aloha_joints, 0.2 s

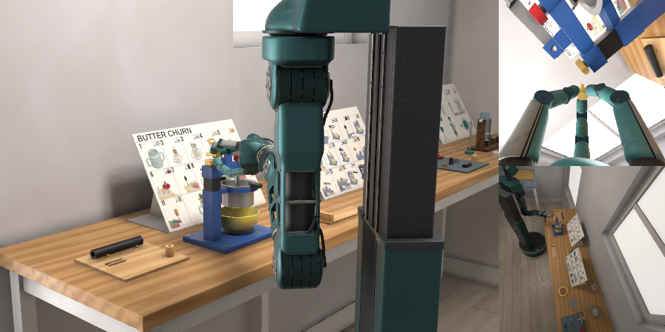R joints 86 -11 140 17 -33 -122, 230 -392 254, 77 -63 -11, 57 76 -32, 12, tips 0 -13 153, 13 8 153, -12 7 152. Torso joints 688. Base. Camera 215 1206 567, -4 -98 -21, -100 4 0
[1.505, -0.198, 2.444, 0.295, -0.575, -2.126, 0.08, 0.000, -0.013, 0.153, 0.013, 0.008, 0.153, -0.012, 0.007, 0.152, 0.688, 0.000, 0.000, 0.000]

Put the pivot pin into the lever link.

[1.629, -0.167, 2.383, 0.316, -0.590, -1.955, 0.00, 0.000, 0.004, 0.144, -0.009, -0.006, 0.139, 0.008, -0.004, 0.139, 0.688, 0.000, 0.000, 0.000]
